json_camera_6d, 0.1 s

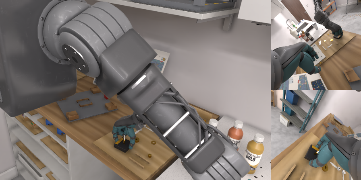R -48 205 912, -6 89 45, -84 -29 47, 34, tips 15 12 124, 15 77 125, 6 44 69, -10 40 61. L -14 -65 1111, -5 89 45, -64 -37 67, 30, tips 15 -24 124, 24 -69 125, 6 -69 125, -10 -40 66. Base. Camera 1522, 6 -89 -45
{"right": {"position": [-0.048, 0.205, 0.912], "rotation": [-0.546, 0.343, -0.764, -0.835, -0.293, 0.466], "gripper": 0.034, "thumb": [0.015, 0.012, 0.124], "index": [0.015, 0.077, 0.125], "middle": [0.006, 0.044, 0.069], "ring": [-0.010, 0.040, 0.061]}, "left": {"position": [-0.014, -0.065, 1.111], "rotation": [-0.763, 0.253, -0.594, -0.644, -0.373, 0.668], "gripper": 0.030, "thumb": [0.015, -0.024, 0.124], "index": [0.024, -0.069, 0.125], "middle": [0.006, -0.069, 0.125], "ring": [-0.010, -0.040, 0.066]}, "base": [0.000, 0.000, 0.000]}

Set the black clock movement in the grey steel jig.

{"right": {"position": [-0.046, 0.189, 0.904], "rotation": [-0.546, 0.343, -0.764, -0.835, -0.293, 0.466], "gripper": 0.019, "thumb": [0.016, 0.031, 0.122], "index": [0.017, 0.059, 0.122], "middle": [0.006, 0.044, 0.067], "ring": [-0.010, 0.041, 0.059]}, "left": {"position": [-0.014, -0.065, 1.111], "rotation": [-0.763, 0.253, -0.594, -0.644, -0.374, 0.668], "gripper": 0.030, "thumb": [0.015, -0.024, 0.124], "index": [0.024, -0.069, 0.125], "middle": [0.006, -0.069, 0.125], "ring": [-0.010, -0.039, 0.066]}, "base": [0.000, 0.000, 0.000]}
